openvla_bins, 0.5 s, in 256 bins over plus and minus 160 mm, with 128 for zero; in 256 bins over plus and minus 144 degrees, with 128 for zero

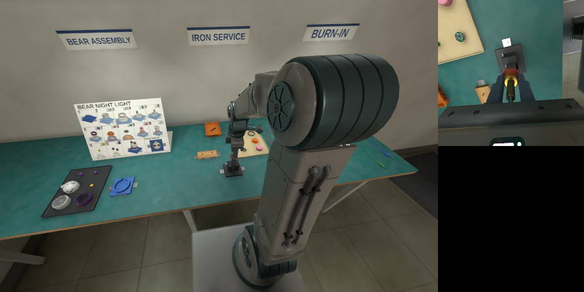R 72 32 672, 0 70 72, 2 72 -70, 25. Camera 642, 0 -70 -72

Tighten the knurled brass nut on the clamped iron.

128 128 128 128 168 169 0
